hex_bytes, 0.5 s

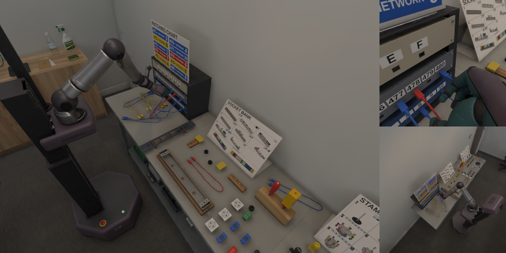R -158 859 1215, 27 80 54, 89 0 -45, 15, tips 15 26 125, 15 68 125, 6 44 74, -10 40 66, -21 39 59. Base. Camera 1842, 2 70 71, 100 -2 0

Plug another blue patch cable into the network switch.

768782782A95811479D7E800800800800800800800800800800800800800800800800800800
